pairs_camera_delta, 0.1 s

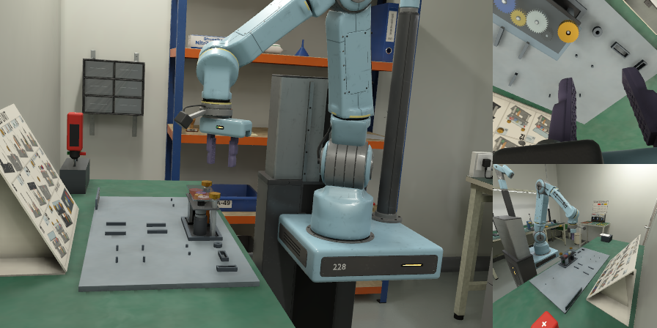R -69 -12 1126, -6 98 18, 88 14 -45, 40. Base. Camera 383, 6 -98 -18

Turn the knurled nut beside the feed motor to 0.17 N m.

position x=+3 y=-17 z=-15 rotation rx=+0.1 ry=+0.0 rz=-0.1 | base forward=+0 left=+0 turn_left=+0.0
